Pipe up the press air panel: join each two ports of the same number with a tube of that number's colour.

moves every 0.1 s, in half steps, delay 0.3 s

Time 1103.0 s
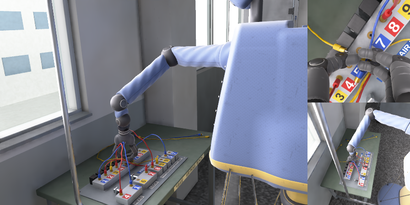C516 R452681600496598519600504502002t500486658i515511660m485512660e529543646

R512502513486530502500
R513500515486530502500t500501500m500499500
R513500515489526504500t500501500m500499500
R511500509490522503500
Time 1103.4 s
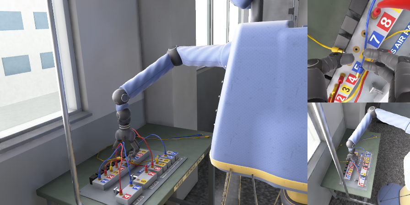C516 R455679601498600508598503483018t500479659i515519660m485520660e538546652

R508500506494514502500
hold
R499496498
hold
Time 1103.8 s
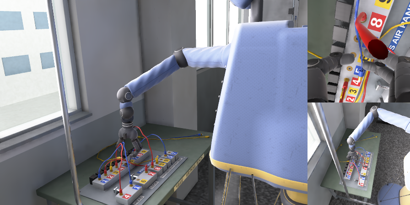C516 R457680604497600500593503465017t500480659i515519660m485519660e546549656

hold
hold
hold
R503498497
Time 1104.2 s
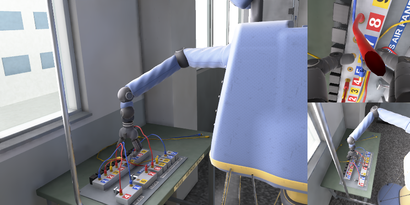C516 R457680605496600499593503464017t500480659i515519660m485519660e546549656

hold
R501496497
hold
hold
R501510497
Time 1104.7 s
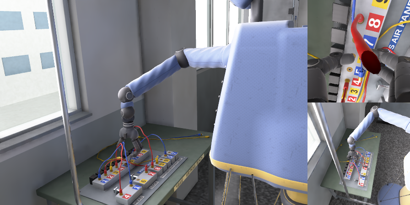C516 R457680605496600499593503464017t500480659i515519660m485519660e546549656

R499522498
R499526498e492514494
R499522498
R501512496
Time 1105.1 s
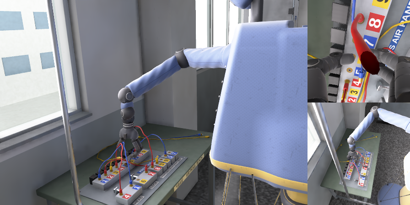C516 R457682605497600499593503464017t500480659i515519660m485519660e546550656

hold
R501498497
hold
Rt500504500i500496500m500496500
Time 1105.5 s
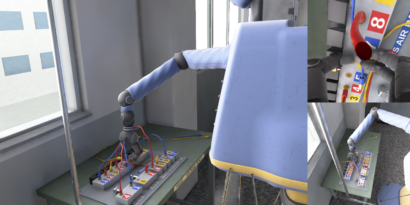C516 R457686605496600500593503464016t500480659i515519660m485519660e545551655

Rm500495500
Rt500504500i500495500m500495500
Rt500504500i500495500m500495500
Ri500495500m500495500
Rt500504500i500495500m500495500
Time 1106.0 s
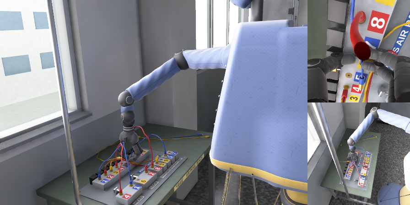C516 R457686605496600500593503464010t500483659i515516660m485515660e545551655

Rt500504500i500495500m500495500
Rt500504500i500495500m500495500
Rt500504500i500495500m500495500
Rt500505500i500495500m500494500
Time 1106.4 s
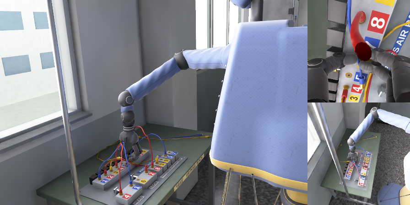C516 R457686605496600499593503464001t500487659i515510660m485510660e545551655

Rt500501499i500499499m500498499
Rt500504497i500496498m500496497
Rt500507495i500494496m500494496
Rt500508495i500493496m500493496
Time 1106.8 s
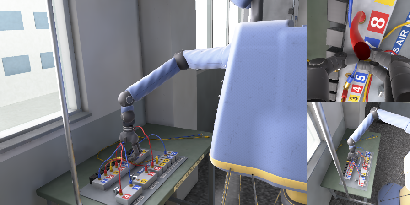C516 R457686605496600499593503464000t500489660i515507661m485506662e545551655

hold
hold
hold
hold
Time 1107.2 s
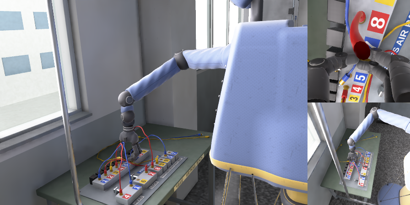C516 R457686605496600499593503464000t500489659i515507661m485505661e545551655

hold
R499480498
R496464499
R488454502
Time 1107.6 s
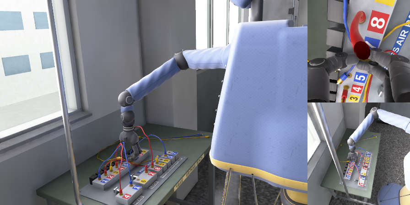C516 R457686605496600499593503464000t500490659i515507661m485505661e545551655

R477456507501502497500
R453466523
R432482536501504497500
R425492548501508496500e451498471
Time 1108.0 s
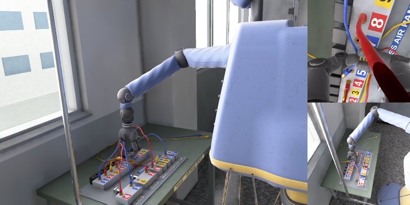C516 R455678605496600500593503464000t500490659i515507661m485505661e544547655

R429496555501510497500e453500469
R447504567501518497500e471512480
R466512578502530499500e483520486
R488526581502536499500e499532496
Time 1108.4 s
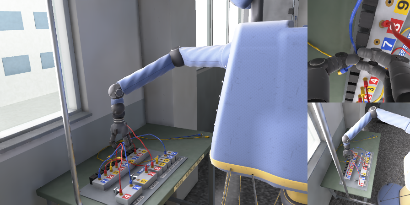C516 R440676615499600500591500459000t500490659i515507661m485505661e534546649

R494526583501538502500e504530501
R504540568503534501500e506540498
R503536556503528501500e501534496
R504544534503520501500
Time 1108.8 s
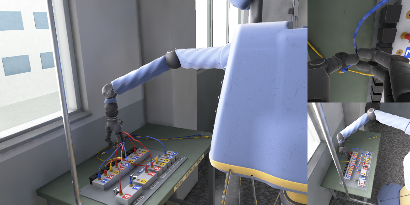C516 R434680632501600499580499440000t500490659i515507661m485505660e533551648

R505544517503512501500
R505536509503508501500
R506530506
R504516501501502502500
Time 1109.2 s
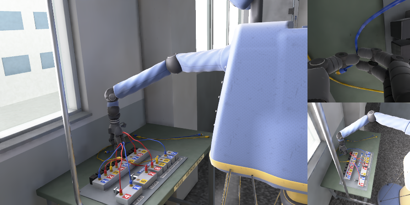C516 R434690643501600500567499425000t500490659i515507661m485505660e533558647

R502502499
hold
hold
hold
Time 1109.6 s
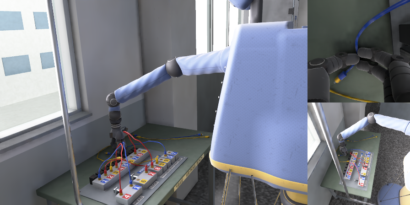C516 R435696645500600500564500423000t500490659i515507661m485505660e534561647

hold
Rt500506496i500495497m500497497
Rt500499498i500503499m500504499
Rt500491499i500511499m500513500
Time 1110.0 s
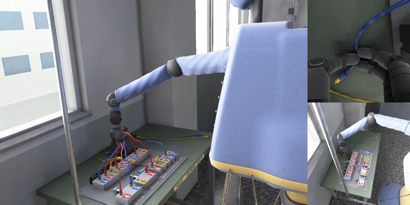C516 R435695645500600500564500423000t500490659i515507661m485505660e534561647

Rt500488500i500513500m500515501
Rt500489500i500512500
Rt500495500i500506500m500506500
Rt500499500i500502500
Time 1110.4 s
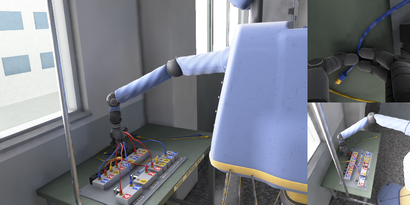C516 R435695645500600500564500423010t500482658i515515660m485515660e534561647

hold
hold
hold
hold
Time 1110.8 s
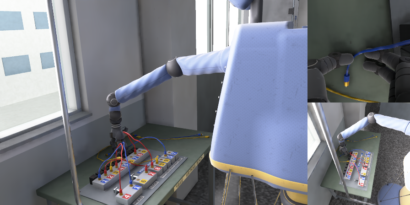C516 R435695645500600500564500423020t500478658i515521660m485520660e534561647

hold
R501488496
R501470496
R498454488496488501500
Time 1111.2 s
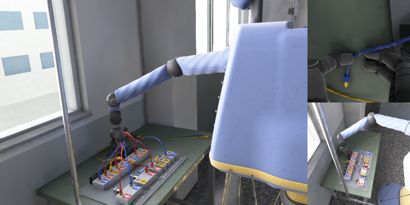C516 R435695645500600500564500423020t500478659i515521660m485520660e534561647

R496446472490470503500
R491442459484456503500
R488442449480446502500
R489446445479442500500
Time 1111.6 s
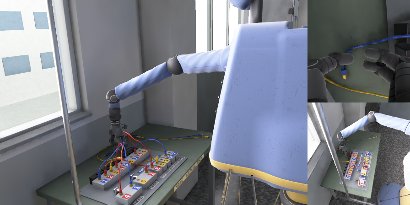C516 R434687642498600497572499431020t500478659i515521660m485520660e536556649

R489448445479440498500e456468472
R494458447480444496500e447472464
R501468449479446494500e441482458
R509482453483448493500e439492452
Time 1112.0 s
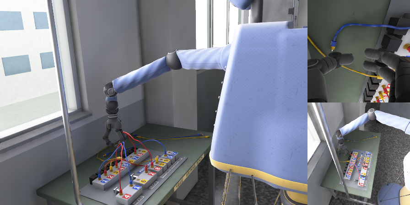C516 R432676631503598482595491469020t500478659i515521660m485520660e531548647

R511490455485450492500e435494445
R515500455486454490500e431500440
R519506454486454490500e429506432
R518502457488456489500e424496423
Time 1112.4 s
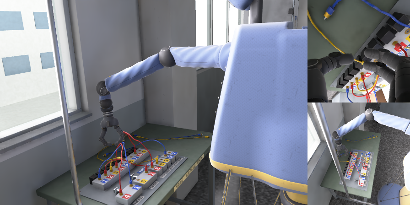C516 R433671620517595472598485510020t500478659i515521660m485520660e520543639

R518502457490456488500e417486408
R519510454491454486500e417498402
R518506457493454485500e422508398
R518504463496460487500e434512408
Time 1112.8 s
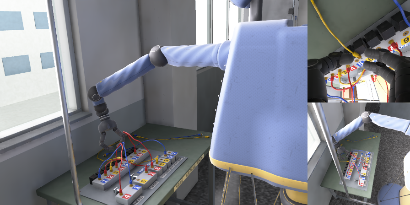C516 R438673611535590472587480545020t500478659i515521660m485520660e506540624

R513496473497470490500
R509496482498482492500
R508500491501492496500
hold
